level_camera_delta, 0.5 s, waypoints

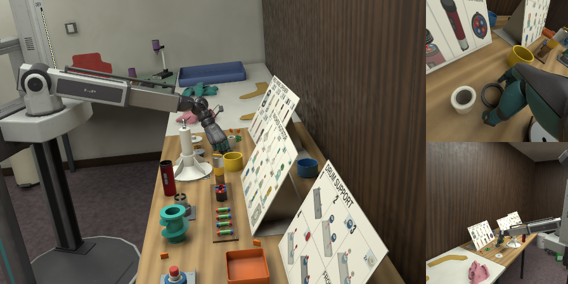R -23 780 1840, 23 96 18, 35 9 -93, 48, tips 15 1 122, 15 93 121, 6 36 87, -9 31 79, -18 32 71. Base. Camera 1555, -4 37 93, 99 10 0

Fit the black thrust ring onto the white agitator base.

R500500499500500500491t500506500i500494501m500500499r500500499l501500500
